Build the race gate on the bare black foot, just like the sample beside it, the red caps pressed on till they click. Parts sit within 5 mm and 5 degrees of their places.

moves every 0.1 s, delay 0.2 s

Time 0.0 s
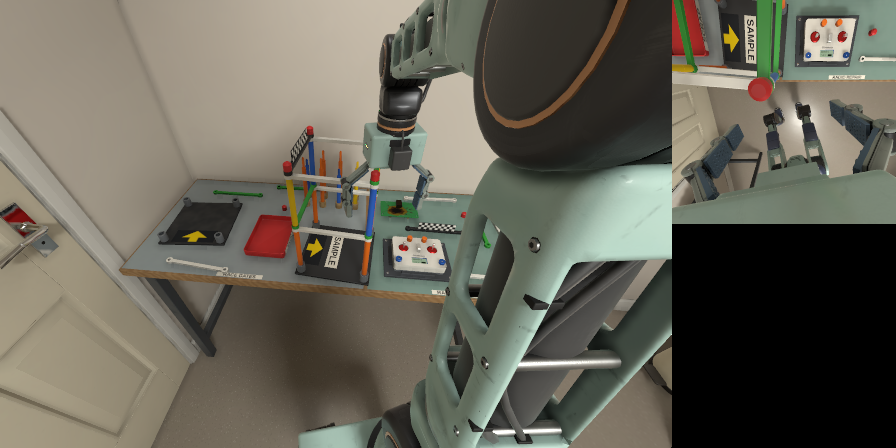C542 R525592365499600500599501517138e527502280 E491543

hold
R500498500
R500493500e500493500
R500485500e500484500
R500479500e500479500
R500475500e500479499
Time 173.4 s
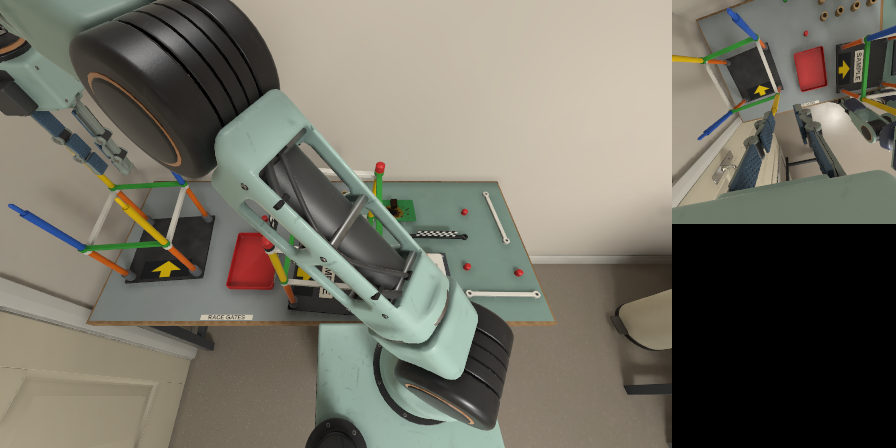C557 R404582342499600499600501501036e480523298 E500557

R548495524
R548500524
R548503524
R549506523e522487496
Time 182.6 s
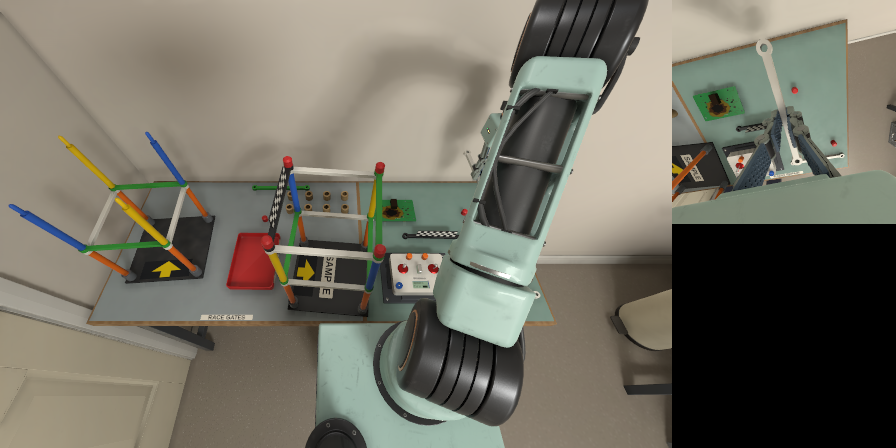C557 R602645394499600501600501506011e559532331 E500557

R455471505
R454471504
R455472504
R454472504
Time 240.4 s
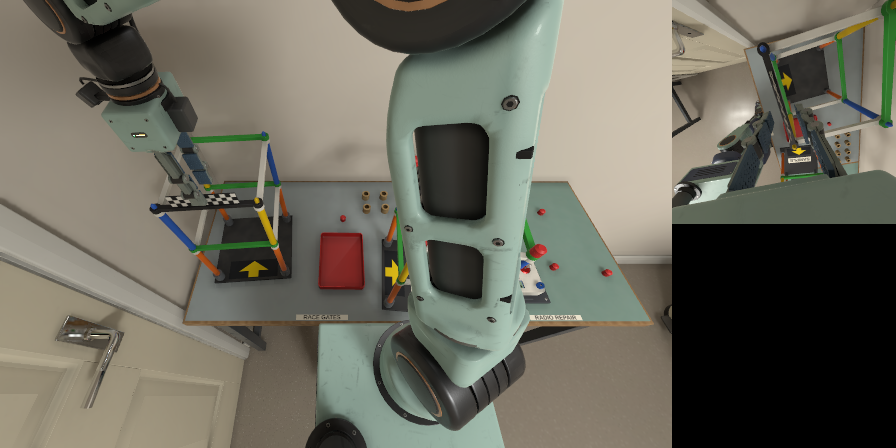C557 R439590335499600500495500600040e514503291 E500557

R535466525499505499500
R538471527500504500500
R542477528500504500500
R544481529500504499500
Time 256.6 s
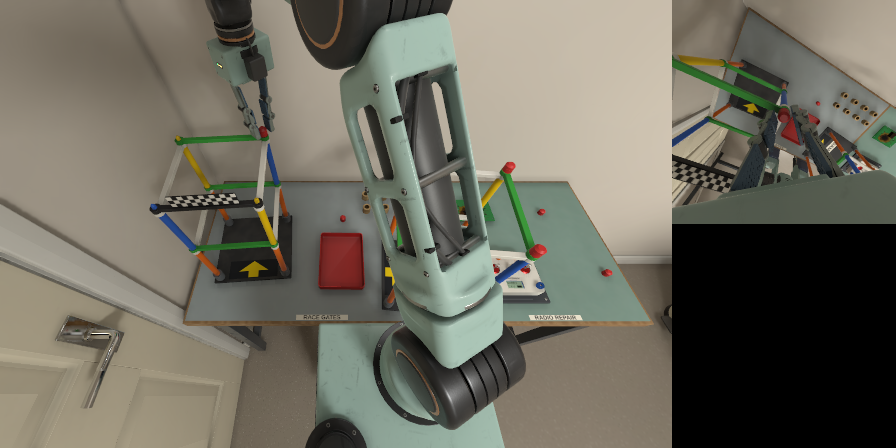C557 R457601385499600500570501571027e506517314 E500557

R501493499
hold
R500499500
hold
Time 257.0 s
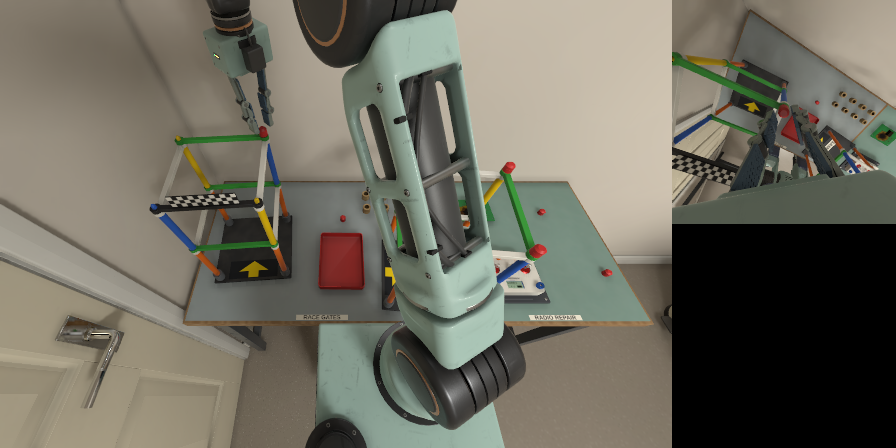C557 R457597385499600500570501571027e507516313 E500557

hold
R500501500500500500473
hold
hold
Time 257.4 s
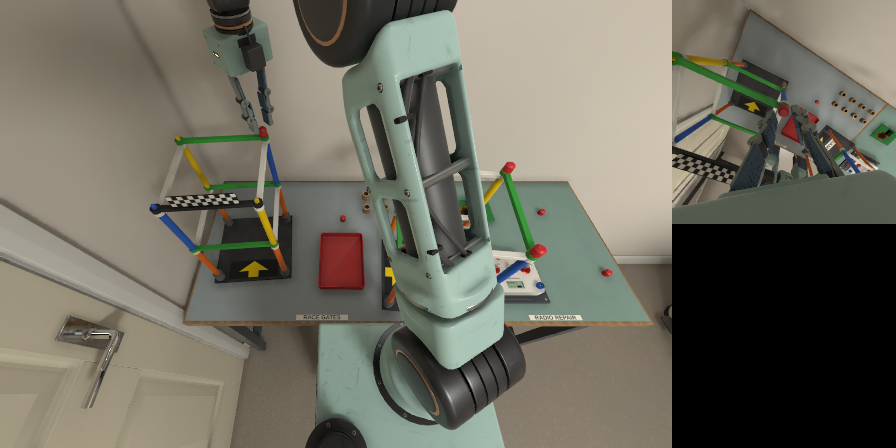C557 R457597385499600500570501571027e507517313 E500557

hold
hold
R500502500
R500505500
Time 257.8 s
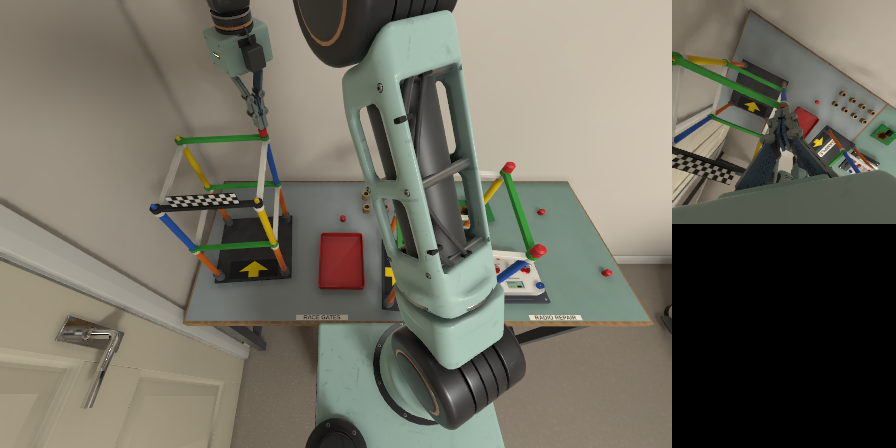C557 R457597385499600500570501571000e507517313 E500557

R500507500
R500507500
R500508500
R500511500499500499500
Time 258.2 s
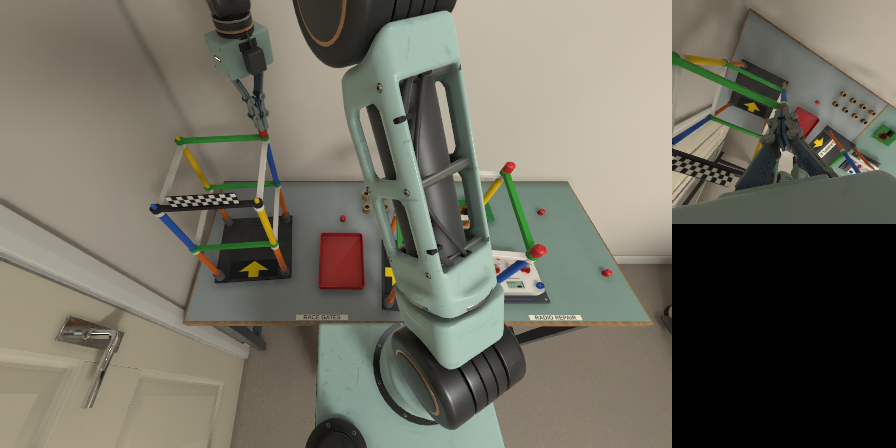C557 R457598385499600500570501571000e507517313 E500557

R500513500
R500516500
R500517500
R500517500
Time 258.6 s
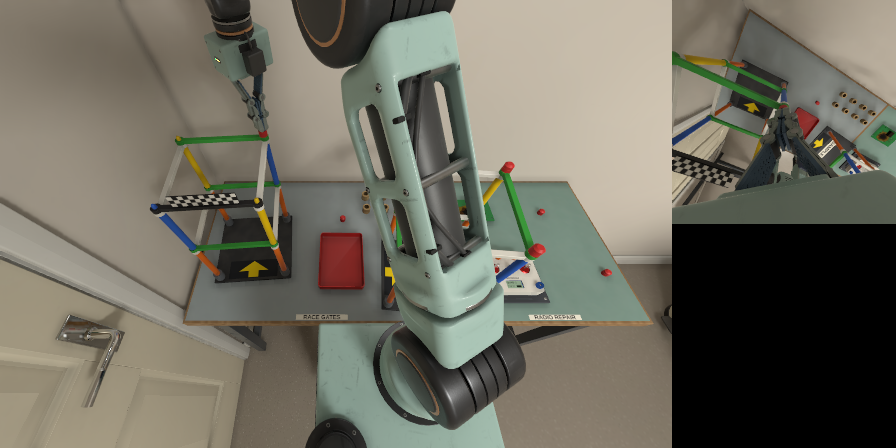C557 R456599385499600500570501571000e506517314 E500557

R500518500
hold
hold
R500503500
R500489500
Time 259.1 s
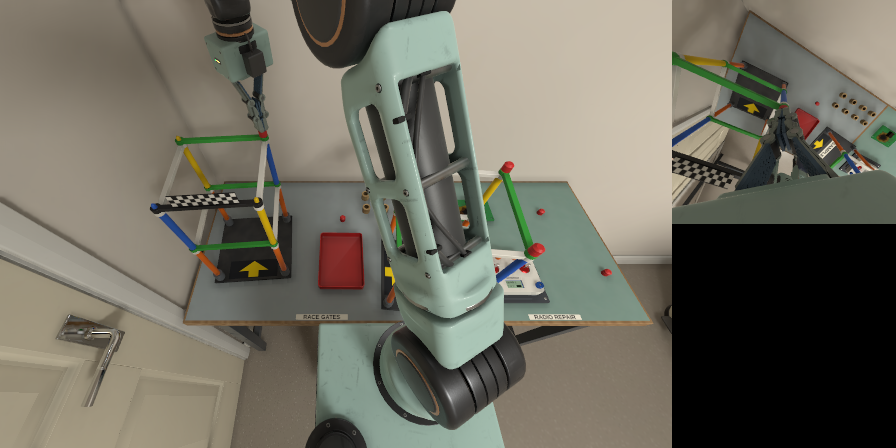C557 R456599385499600501570500571000e506517314 E500557

R499487501
R500491499
R500498500
hold
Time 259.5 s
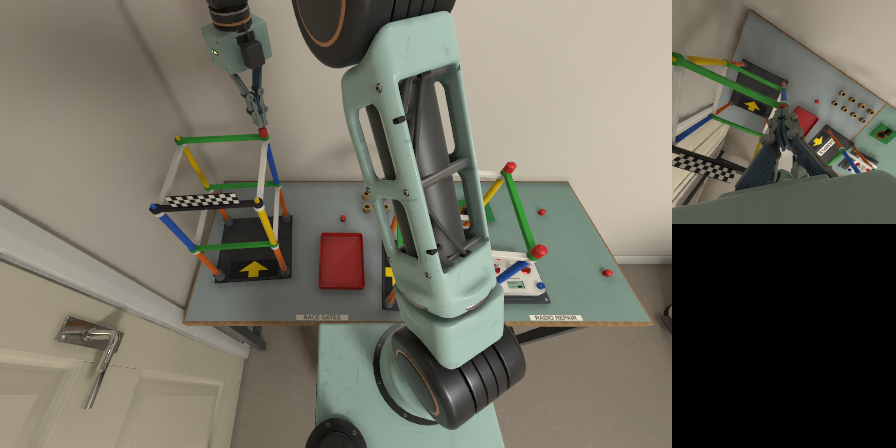C557 R457595385500600499570501571000e506517313 E500557

hold
hold
R507493499500500500540
R517487499
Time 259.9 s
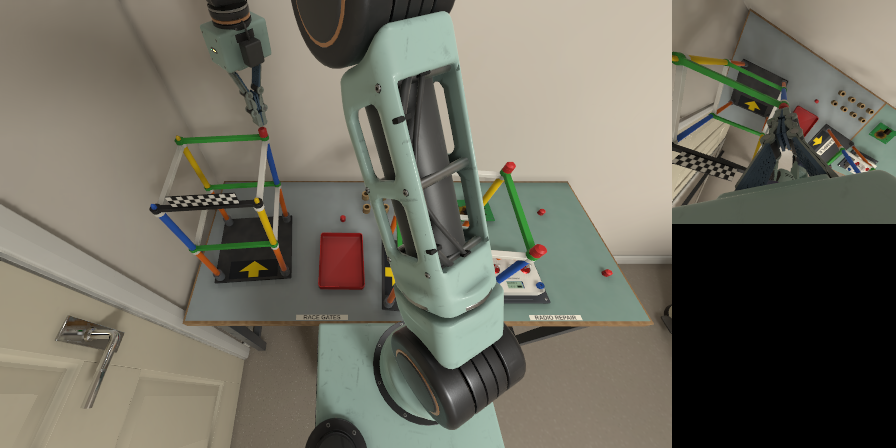C557 R457595385500600499570501571000e506517313 E500557

R533489498
R545498496
R552506495
R554510495
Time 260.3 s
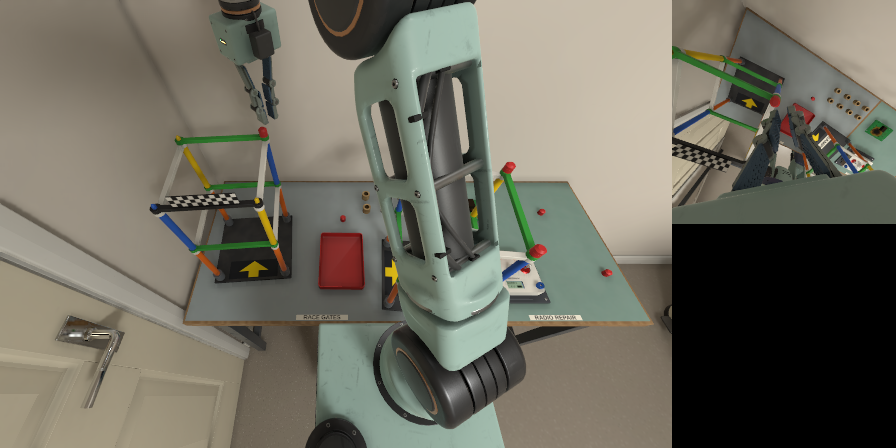C557 R467591384500600499570501571029e514512309 E500557

R553512495
R552514495
R552516494
R550516494
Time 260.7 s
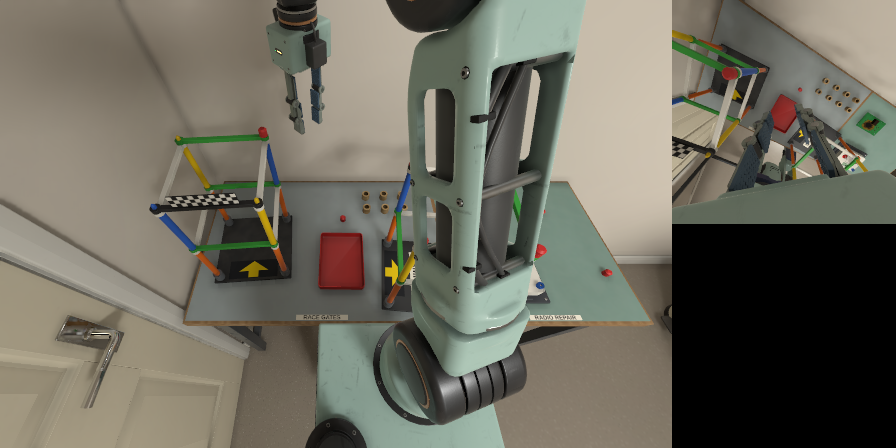C557 R490596382499600500570501571040e523506302 E500557

R541513495
R528509497
R514505498
hold
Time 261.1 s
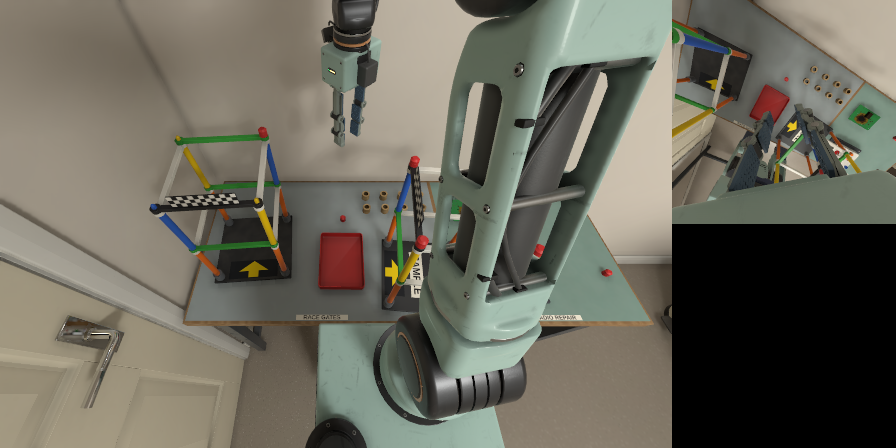C557 R509602380499600500570501571040e528504299 E500557

R500500500
hold
hold
B500497500
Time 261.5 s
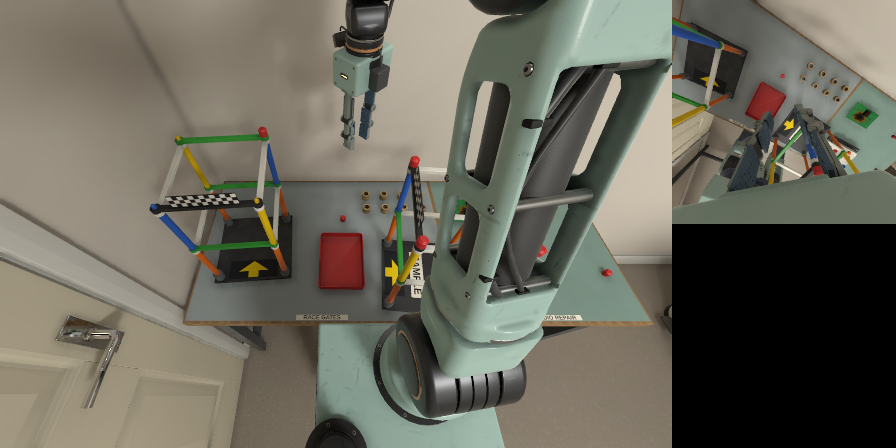C557 R512603379500600499570501571040e529504299 E500557

B500493500
B500488500
B500483500
B500479500
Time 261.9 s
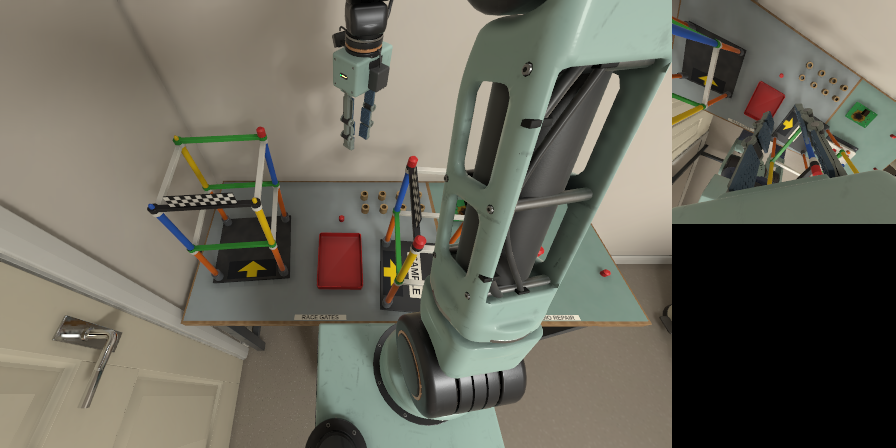C557 R512603379500600499570501571040e529504299 E500557

B500475501
B500471501
B500468500
B500466500
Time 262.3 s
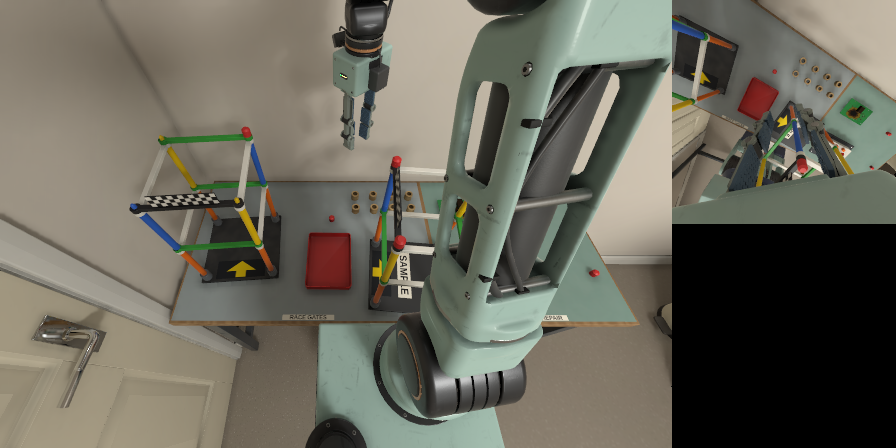C557 R512603379500600499570501571040e529504299 E500557

B500465500
B500464501
B500463501
B500463500
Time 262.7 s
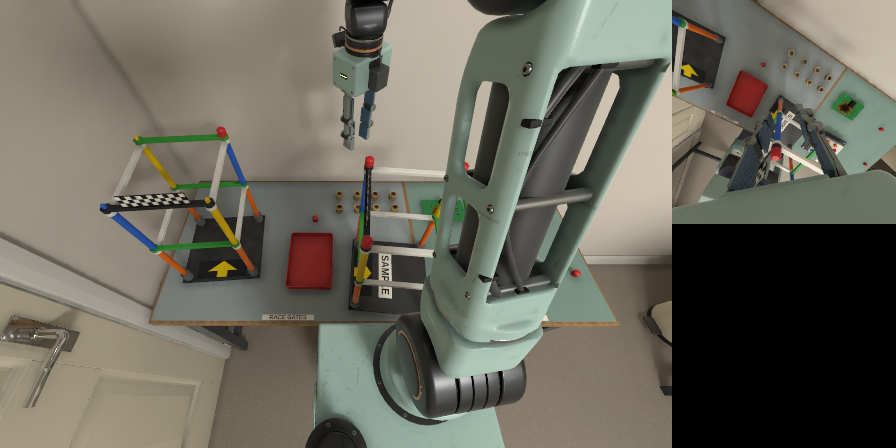C557 R512603379500600499570501571040e529504299 E500557

B500464500
B500467501
B500469501
B500472500
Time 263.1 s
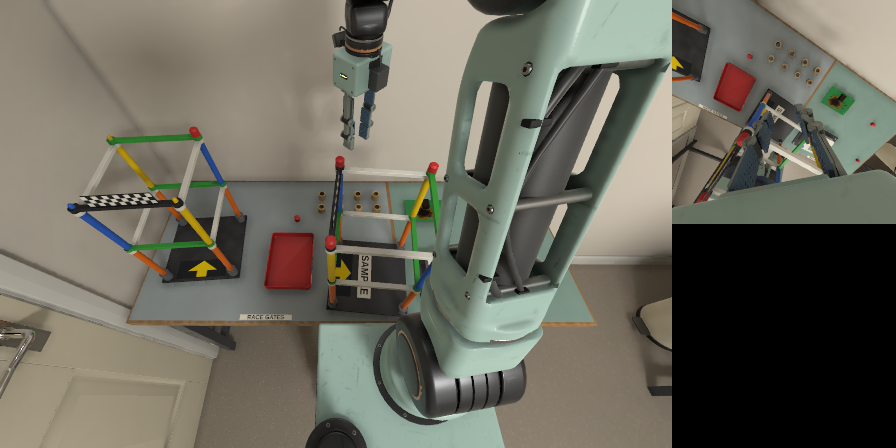C557 R512603379500600499570501571040e528504299 E500557

B500475500
B500478500
B500483500
B500488500
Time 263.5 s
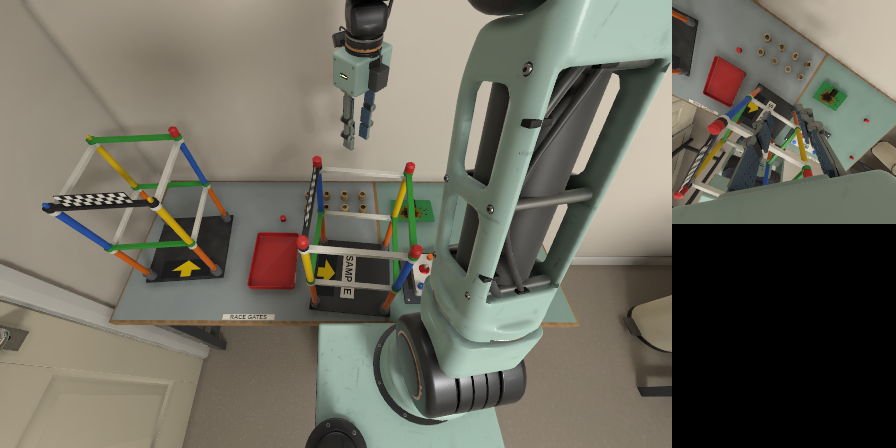C557 R512603379500600499570501571040e528504299 E500557

B500493500
hold
hold
R501501500
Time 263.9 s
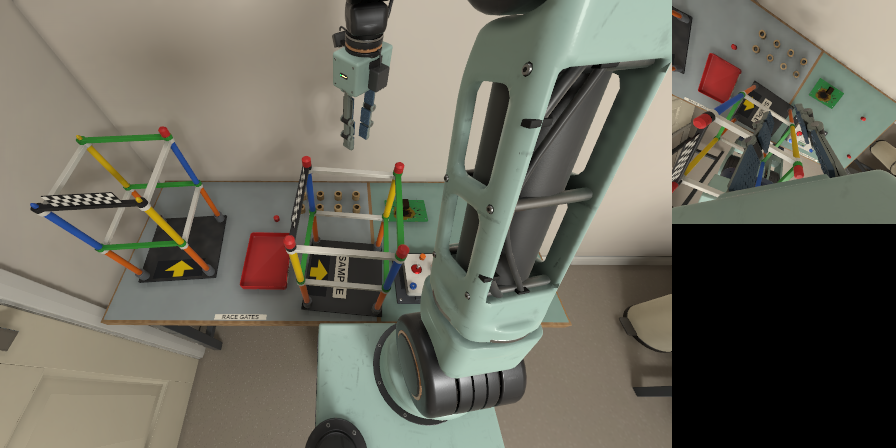C557 R512603379499600499570501571040e528504299 E500557

R510505498
R521511495
R533519492
R542524491
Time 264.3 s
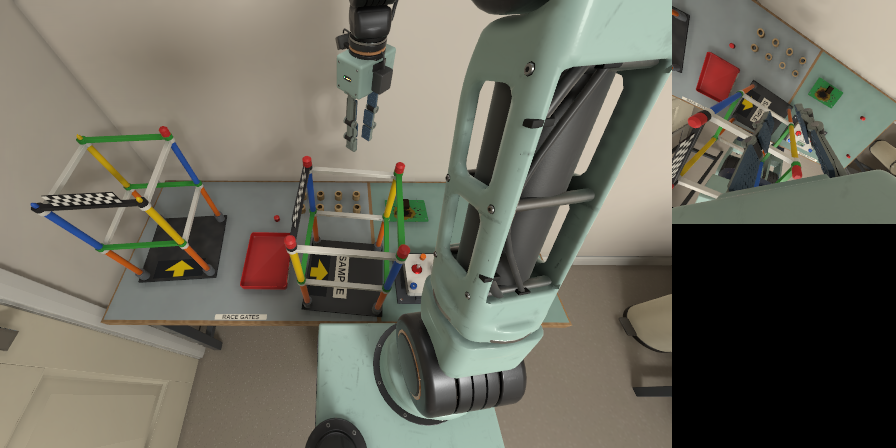C557 R516605378500600499570501571040e530504298 E500557

R547527490
R547527489
R547527488
R546526488
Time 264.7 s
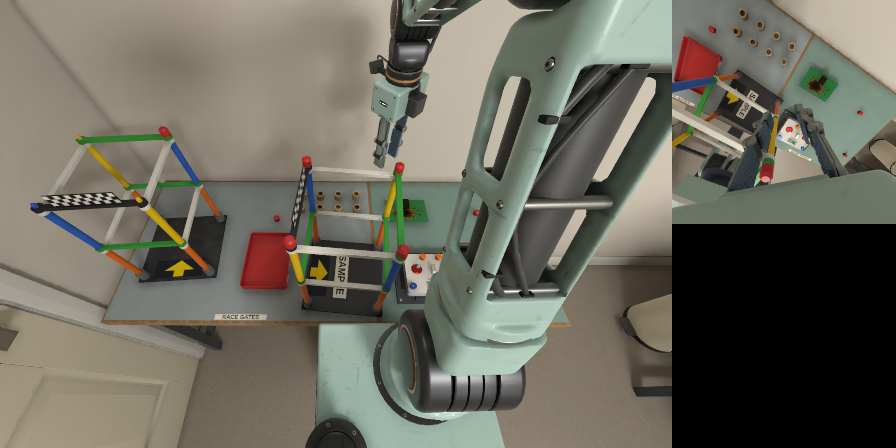C557 R535617374499600500570501571040e535504298 E500557

R547527488
R547526488
R548526487
R547525487
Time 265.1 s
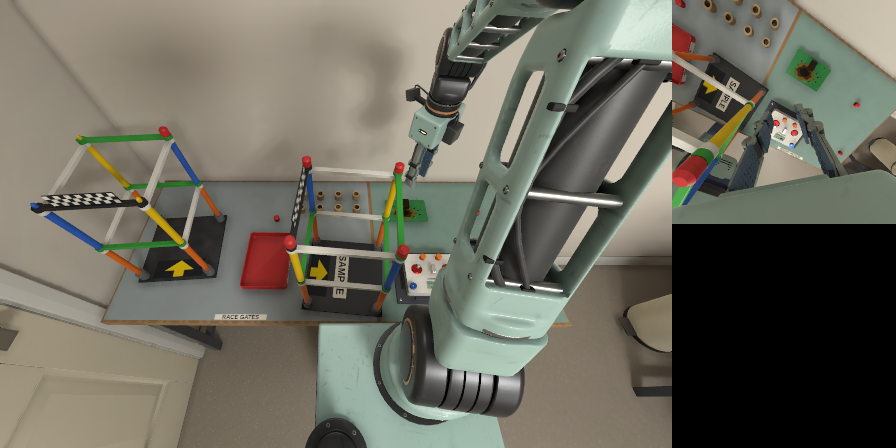C557 R556628369499600500570501571040e541505301 E500557

R547525485
R547525485
R547524484
R548523484
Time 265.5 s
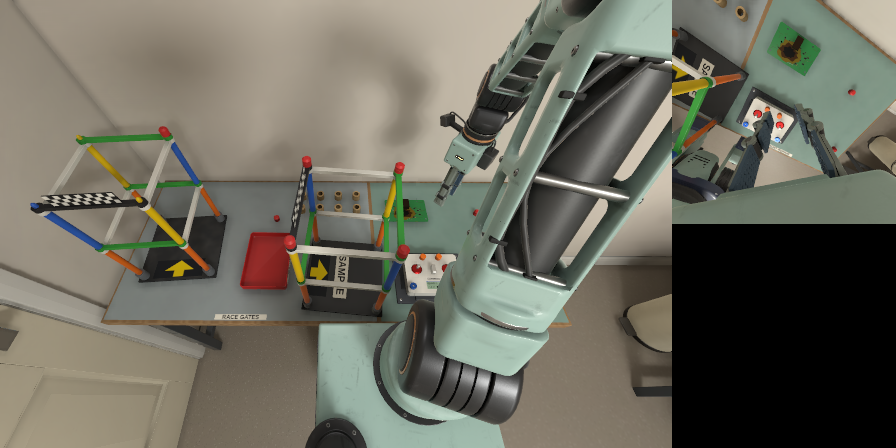C557 R576639363499600500570501571040e550509306 E500557

R548522483
R547522482
R547522481
R547521482
